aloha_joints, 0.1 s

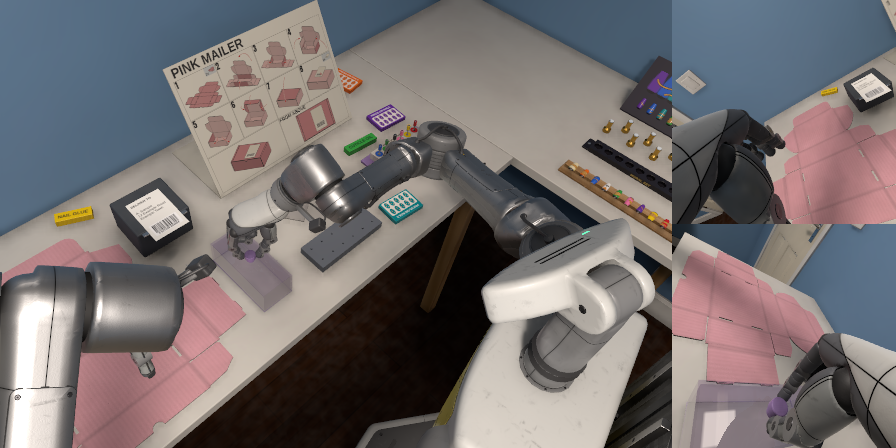R joints 60 47 -50 128 56 -76 41, 582 -44 78, 5 4 -100, 70 71 6, 8, tips 16 34 135, 17 69 136, 7 47 80, -11 43 72. L joints 98 88 -55 109 -86 91 -134, 509 282 334, 0 0 -100, -100 0 0, 104, tips 9 10 133, 25 -112 135, 6 -113 135, -11 -113 131. Torso joints 518. Camera 143 417 977, 30 -54 -78, -82 -56 7
[1.708, 1.539, -0.960, 1.902, -1.501, 1.585, -2.339, 1.00, 0.009, 0.010, 0.133, 0.025, -0.112, 0.135, 0.006, -0.113, 0.135, -0.011, -0.113, 0.131, 1.042, 0.821, -0.870, 2.229, 0.979, -1.318, 0.712, 0.08, 0.016, 0.034, 0.135, 0.017, 0.069, 0.136, 0.007, 0.047, 0.080, -0.011, 0.043, 0.072, 0.518]

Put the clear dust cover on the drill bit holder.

[1.709, 1.539, -0.960, 1.903, -1.501, 1.585, -2.339, 1.00, 0.009, 0.010, 0.133, 0.025, -0.112, 0.135, 0.006, -0.113, 0.135, -0.011, -0.113, 0.131, 1.042, 0.821, -0.870, 2.229, 0.979, -1.318, 0.712, 0.06, 0.016, 0.035, 0.134, 0.016, 0.065, 0.136, 0.007, 0.048, 0.079, -0.011, 0.043, 0.072, 0.518]
